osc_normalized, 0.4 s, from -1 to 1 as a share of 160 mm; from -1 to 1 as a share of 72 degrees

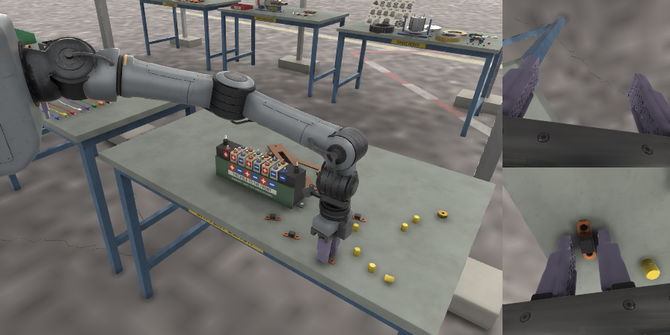R -289 -717 21, 0 0 -100, 34 -94 0, 26. L 578 -52 148, 0 0 -100, 0 100 0, 94. Base. Camera -808 -280 660, 78 -35 -52, -40 -91 1

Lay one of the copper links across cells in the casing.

[-0.003, -0.002, -0.003, 0.001, 0.000, 0.007, 1.00, 0.000, 0.000, 0.000, 0.000, 0.000, 0.000, -1.00, 0.000, 0.000, 0.000]
